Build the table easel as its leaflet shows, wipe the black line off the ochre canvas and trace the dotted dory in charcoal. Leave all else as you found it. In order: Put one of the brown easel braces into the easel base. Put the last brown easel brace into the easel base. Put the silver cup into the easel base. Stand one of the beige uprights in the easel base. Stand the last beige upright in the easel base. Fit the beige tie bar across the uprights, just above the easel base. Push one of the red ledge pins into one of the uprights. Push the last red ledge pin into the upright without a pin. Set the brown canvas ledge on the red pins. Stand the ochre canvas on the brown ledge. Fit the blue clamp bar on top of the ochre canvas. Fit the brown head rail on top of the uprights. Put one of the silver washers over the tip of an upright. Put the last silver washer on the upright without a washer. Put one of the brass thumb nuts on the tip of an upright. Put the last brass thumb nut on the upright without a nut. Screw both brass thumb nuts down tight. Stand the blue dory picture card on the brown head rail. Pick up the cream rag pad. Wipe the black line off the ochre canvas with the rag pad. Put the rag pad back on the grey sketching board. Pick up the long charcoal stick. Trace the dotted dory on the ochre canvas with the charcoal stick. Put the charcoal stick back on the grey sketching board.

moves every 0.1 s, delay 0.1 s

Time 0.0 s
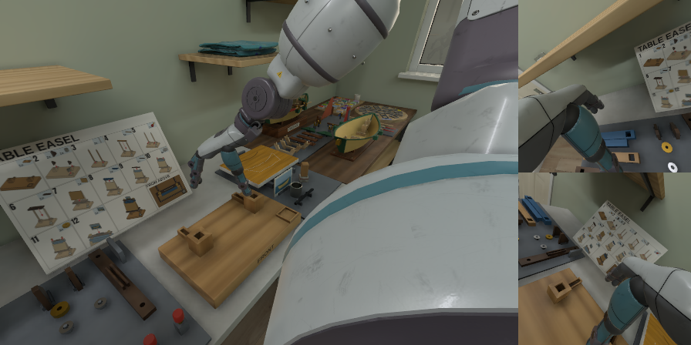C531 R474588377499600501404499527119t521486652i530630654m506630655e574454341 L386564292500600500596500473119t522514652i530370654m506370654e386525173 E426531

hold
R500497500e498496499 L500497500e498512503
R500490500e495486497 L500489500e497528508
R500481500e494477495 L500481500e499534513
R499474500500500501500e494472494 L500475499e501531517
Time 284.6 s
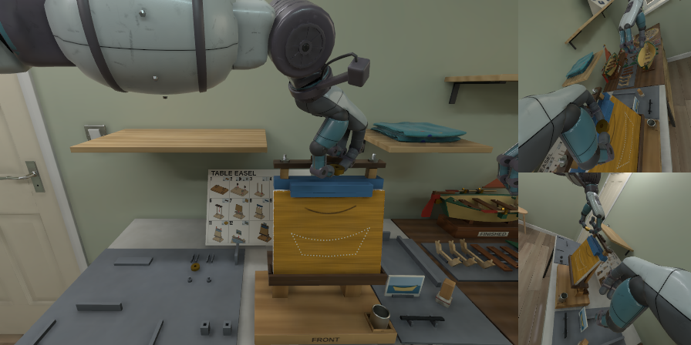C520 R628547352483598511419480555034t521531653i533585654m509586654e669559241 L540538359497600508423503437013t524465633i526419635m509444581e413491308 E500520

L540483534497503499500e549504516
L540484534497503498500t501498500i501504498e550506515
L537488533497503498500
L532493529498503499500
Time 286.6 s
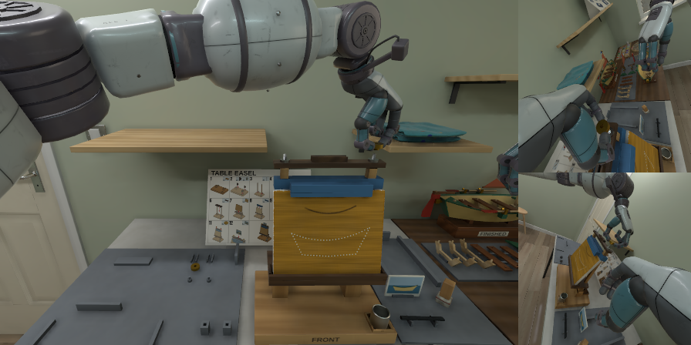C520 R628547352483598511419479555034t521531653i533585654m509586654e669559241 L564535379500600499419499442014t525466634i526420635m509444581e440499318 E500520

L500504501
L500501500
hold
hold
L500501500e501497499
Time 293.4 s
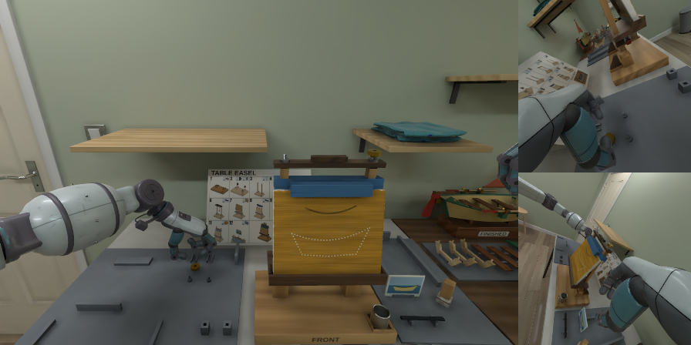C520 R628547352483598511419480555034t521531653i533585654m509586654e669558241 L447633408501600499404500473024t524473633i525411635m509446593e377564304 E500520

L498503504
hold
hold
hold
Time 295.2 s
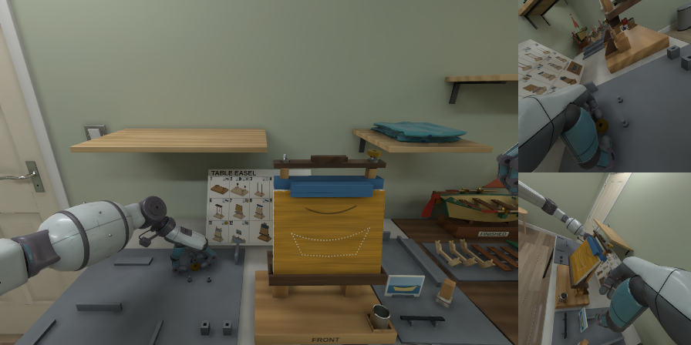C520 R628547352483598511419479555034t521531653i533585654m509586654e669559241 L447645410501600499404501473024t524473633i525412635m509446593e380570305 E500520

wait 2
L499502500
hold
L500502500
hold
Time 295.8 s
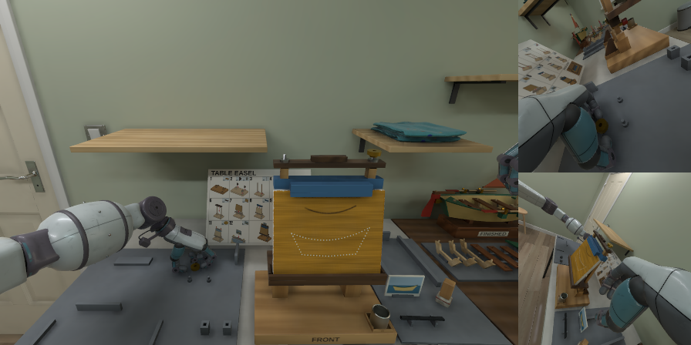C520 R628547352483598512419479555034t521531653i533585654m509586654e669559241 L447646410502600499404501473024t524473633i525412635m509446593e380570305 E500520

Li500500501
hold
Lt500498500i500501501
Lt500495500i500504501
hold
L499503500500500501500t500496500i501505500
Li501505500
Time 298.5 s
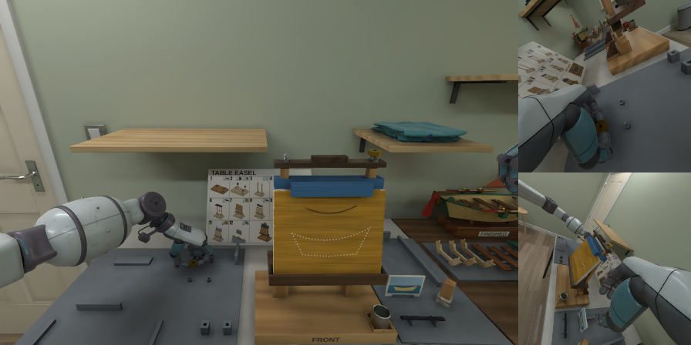C520 R628547352483598511419479555034t521531653i533585654m509586654e669559241 L447639410501600499404500473012t524465633i526421635m509445581e378568305 E500520

L509465495e494480499
L518459490500499501500e492476497
L524456485e492476497
L528452483501499502500e493474497
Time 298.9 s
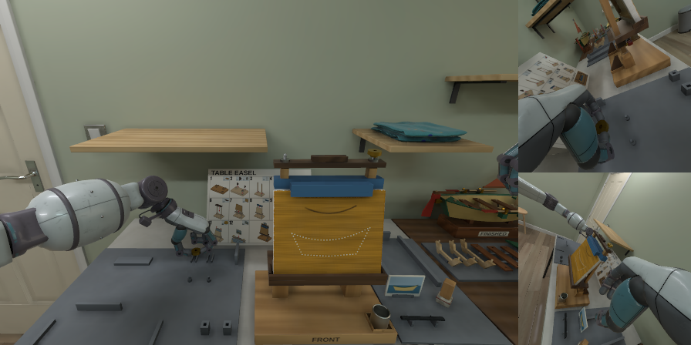C520 R628547351483598511419479555034t521531653i533585654m509586654e669558241 L453623406500600499404499472012t524465633i526421635m509445581e375558304 E500520

L529453482501499502500e495474497
L529452483501498501500e498473500
L528452484501498501500e499473499
L527452485501498501500e501475500
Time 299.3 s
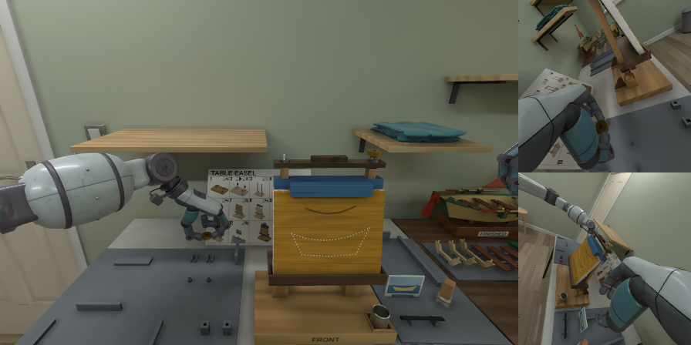C520 R628547352483598511419479555034t521531653i533585654m509586654e669559241 L464604399497600501405497469012t524465633i526421635m509445581e374547303 E500520

L527449486501498500500e503474501
L526451486501498500500e504475501
L525449487501497500500e506474502
L524448489501497500500e507473501
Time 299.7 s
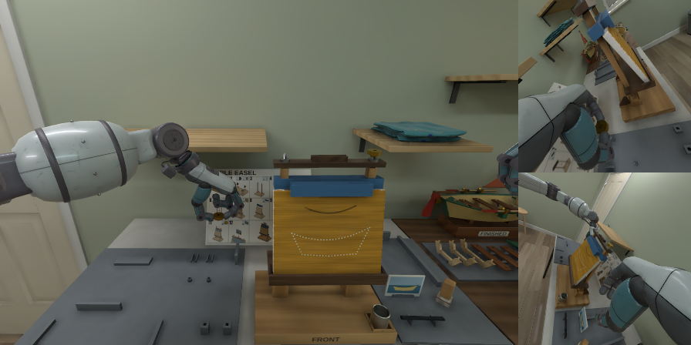C520 R628546351483598512419479555034t521531653i533585654m509586654e669558241 L475583393496600503406497466012t524465633i526421635m509445581e375536304 E500520

L523448490502497500500e508472501
L522446492503496499500e508471500
L521447491502496499500e509472500
L521446492502496499500e510473500
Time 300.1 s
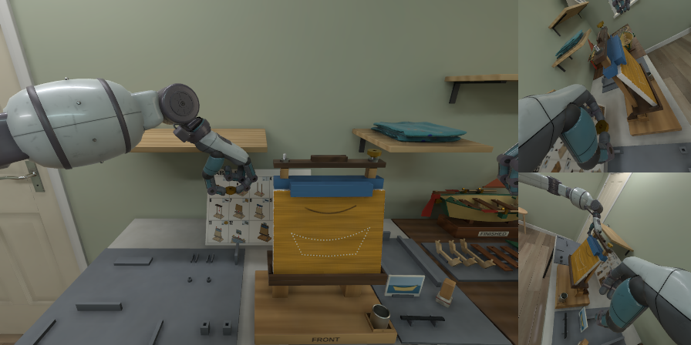C520 R628547352483598511419479555034t521531653i533585654m509586654e669559241 L484561389496600506408499461012t524465633i526421635m509445581e379525304 E500520

L520446493503496499500e512471500
L521448492503496499500e512472499
L523449491502495499500e515472500
L530455489499493498500e520471502
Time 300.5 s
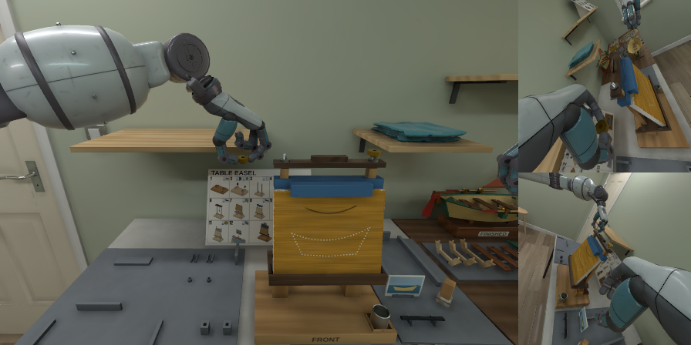C520 R628547352483598511419479555034t521531653i533585654m509586654e669559241 L493540386497600509411501455012t524465633i526421635m509445581e384513304 E500520

L538464487497492498500e525472504
L543476485494491497500e527477506
L541488485493491497500e525484507
L527504490495493498500e515493505
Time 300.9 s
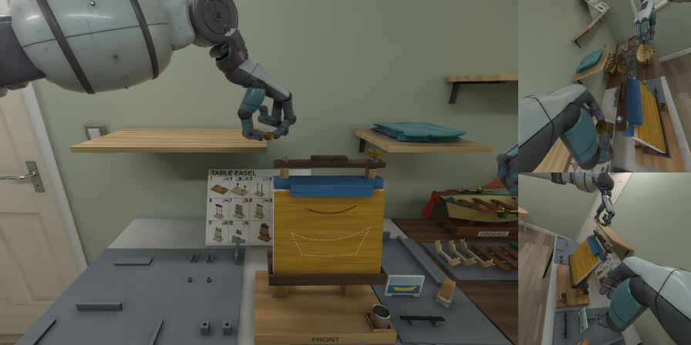C520 R628547352483598511419479555034t521531653i533585654m509586654e669559241 L509529380499600502417500444012t524465633i526421635m509445581e394503306 E500520

L512513495
L501512499
hold
L500500500
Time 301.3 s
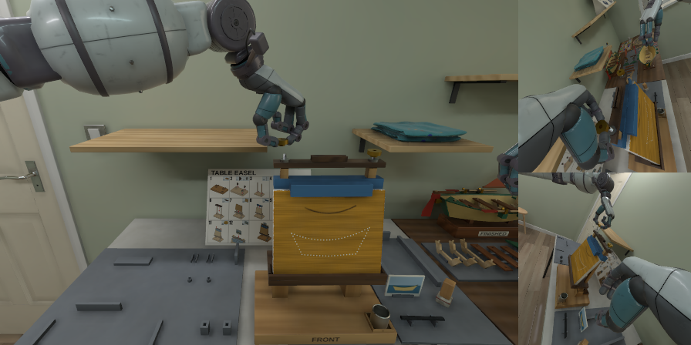C520 R629547351483598511419479555034t521531653i533585654m509586654e669559241 L512533379500600500419500442012t524465633i526421635m509445581e396504307 E500520

hold
hold
hold
hold
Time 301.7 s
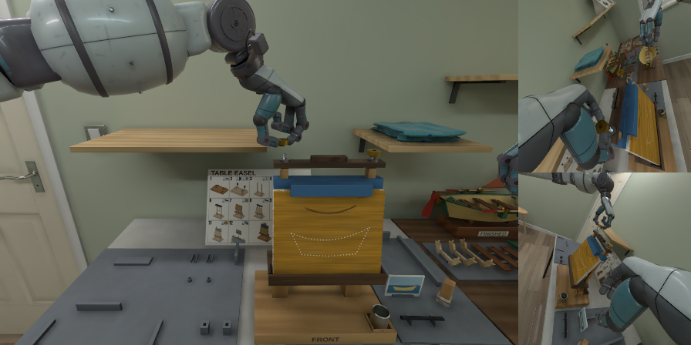C520 R628547352483598512419479555034t521531653i533585654m509586654e669559241 L513533379500600500419500442012t524465633i526421635m509445581e396504307 E500520

hold
hold
L500500500
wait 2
L502504500
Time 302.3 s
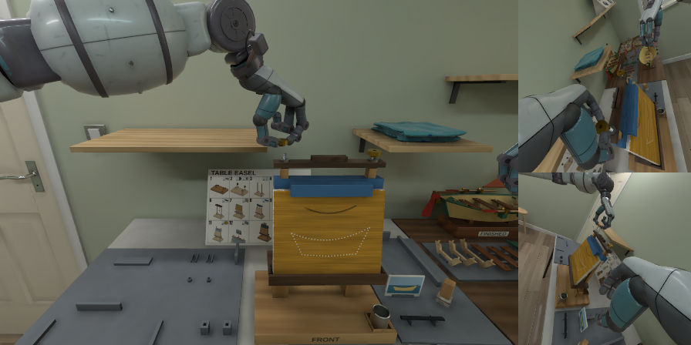C520 R628547352483598511419479555034t521531653i533585654m509586654e669559241 L512533379500600500419500442012t524465633i526421635m509445581e396504307 E500520

L504507500
L505510500
L505509500
L503506500
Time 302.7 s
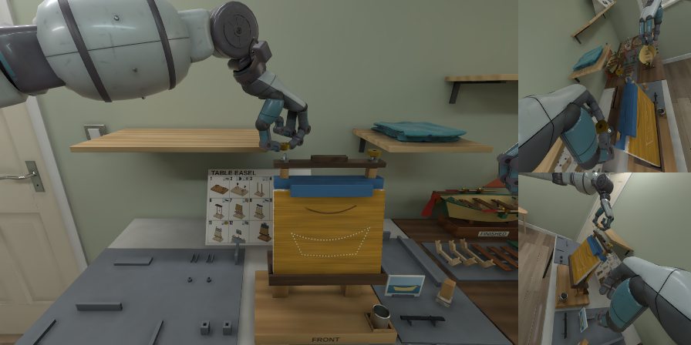C520 R628547352483598511419479555034t521531653i533585654m509586654e669559241 L514536379500600500419500442012t524465633i526421635m509445581e396505308 E500520

L501502500501500500500
hold
hold
L500501499
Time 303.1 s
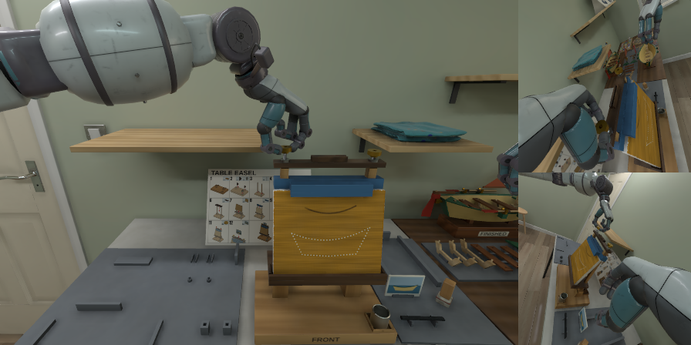C520 R628547352483598512419479555034t521531653i533585654m509586654e669559241 L515537379500600501419501442012t524465633i526421635m509445581e396505308 E500520

L500503500
L500504500
L500504500
L500504499
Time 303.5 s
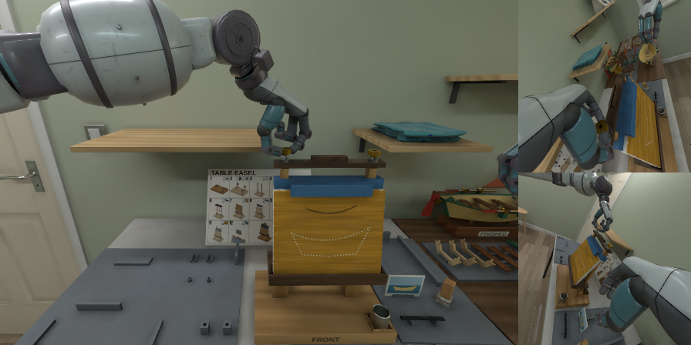C520 R628547352483598511419479555034t521531653i533585654m509586654e669559241 L514538379500600501419501442012t524465633i526421635m509445581e396506308 E500520

L500504499
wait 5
Lt500499500i500501500
Lt500501500i500499500
hold
Lt500501500i500499500
Lt500502500i500499500
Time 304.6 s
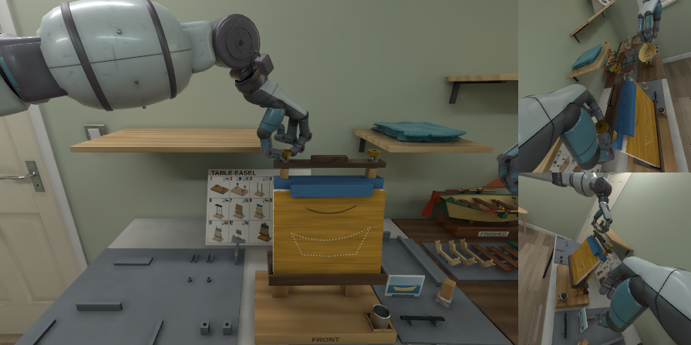C520 R628547352483598511419479555034t521531653i533585654m509586654e669559241 L515539378500600501419501442014t524466633i526419635m509445581e395507308 E500520

Lt500504501i499497500
Lt500506500i499493500m500500503
Lt500504500i499494500m500500507
Lm500500508
Lm500500507
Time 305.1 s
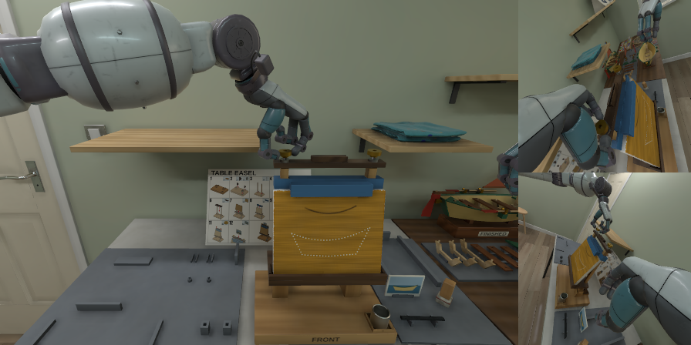C520 R628547352483598511419479555034t521531653i533585654m509586654e669559241 L515539378500600501419501442022t524472633i525413635m509445587e395507308 E500520

Lm500500505
hold
hold
hold
L499489500e502493498
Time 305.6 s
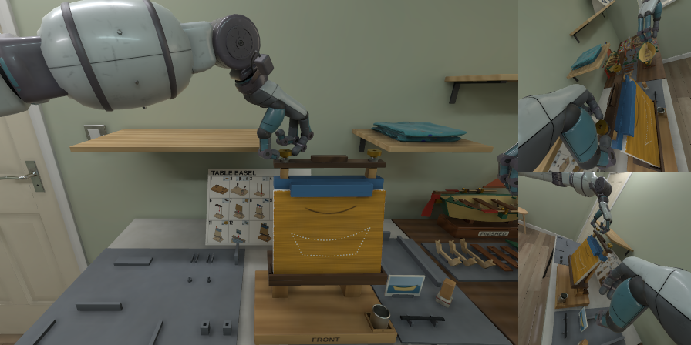C520 R628547352483598512419479555034t521531653i533585654m509586654e669559241 L515539378500600501419501442022t524472633i525412635m509445592e395507308 E500520

L499479500e504488497
L500474499
L501479499m500500501
L500487500
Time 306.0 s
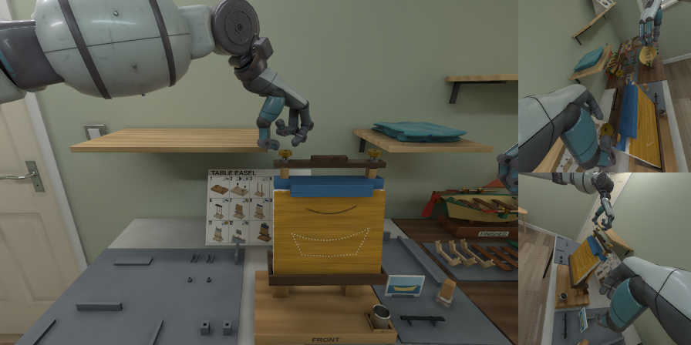C520 R628547352483598512419479555034t521531653i533585654m509586654e669559241 L514532378500600501419501442022t524472633i525412635m509445592e397503307 E500520

hold
L500500501
hold
hold
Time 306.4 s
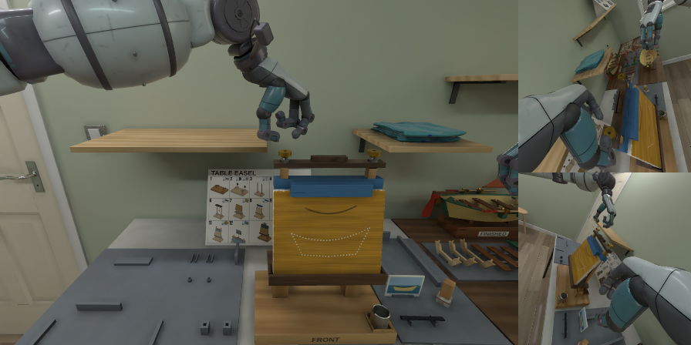C520 R628547352483598511419479555034t521531653i533585654m509586654e669559241 L514529378500600501419501442022t524472633i525412635m509445593e398502307 E500520

hold
Lt500500502i500499503
Lt500507510i500490513m499499514
Lt501521519i503474519m498487538
Lt501533518i503464515m499452557
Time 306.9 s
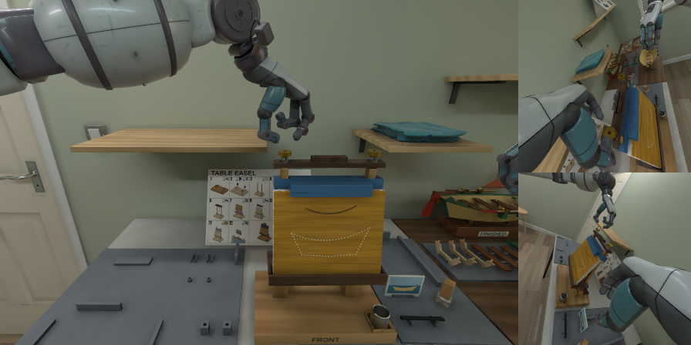C520 R628547352483598512419479555034t521531653i533585654m509586654e669559241 L514529378500600501419501442036t524479643i525401648m508445609e398502307 E500520

Lt499534509i506470506m501428546
Lt497522501i507485500m502446525
Li506495499m502469503
Lt498504499m501487499
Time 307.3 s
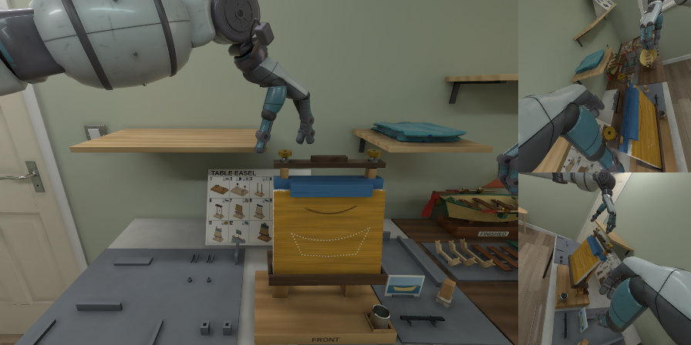C520 R628547352483598512419479555034t521531653i533585654m509586654e669559241 L514529378500600501419501442117t523512653i533371654m509379656e397502307 E500520

hold
R498499501t500498500i500502500m500502500 L500500500500499500500t499498501i500502501m500502500
R490496505499500500500 L499499500500494500500t499494501i500505501m500510500
R480492509499500499500 L499498499500489500500t500491501i500508501m500512500
